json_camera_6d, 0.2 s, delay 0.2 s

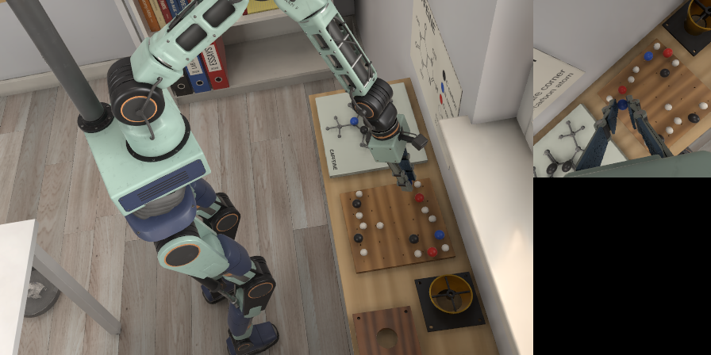R 337 4 1377, 43 60 68, -37 80 -48, 21. Base. Camera 1260, -16 -56 -81
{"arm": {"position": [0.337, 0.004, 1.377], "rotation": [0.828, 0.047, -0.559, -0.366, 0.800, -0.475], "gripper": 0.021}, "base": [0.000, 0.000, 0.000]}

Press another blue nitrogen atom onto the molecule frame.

{"arm": {"position": [0.320, -0.081, 1.438], "rotation": [0.852, -0.012, -0.524, -0.295, 0.815, -0.499], "gripper": 0.000}, "base": [0.000, 0.000, 0.000]}
